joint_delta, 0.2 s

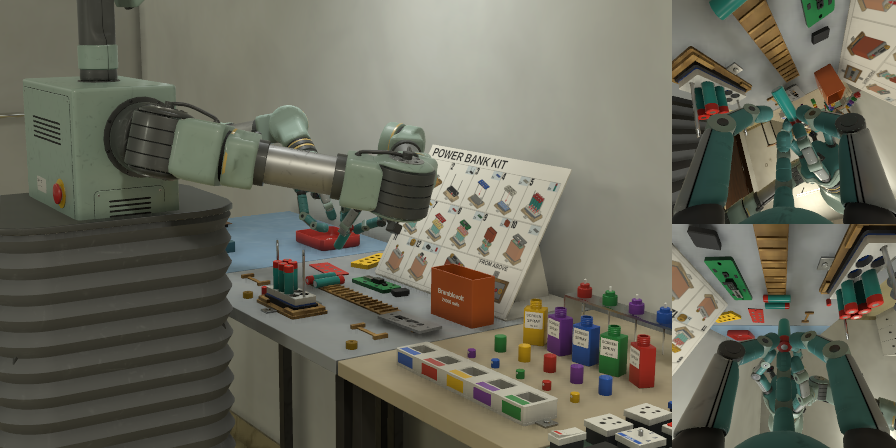R joints 76 38 -77 101 -95 68 66, 501 -21 151, -1 70 -71, -87 34 35, 14, tips 0 -14 147, 13 8 147, -14 7 147. L joints 70 40 -68 104 -101 74 37, 495 39 153, 1 -71 -71, 100 2 0, 31, tips 0 24 146, 20 -12 146, -19 -12 146. Torso joints 338. Base. Camera -588 -1786 577, 50 84 -20, 86 -51 -1

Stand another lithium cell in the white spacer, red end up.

R545497478519485544463486t500505498i494496497m504497498 L530497473490468547612494t500499500i499500500m501501500 B500500500
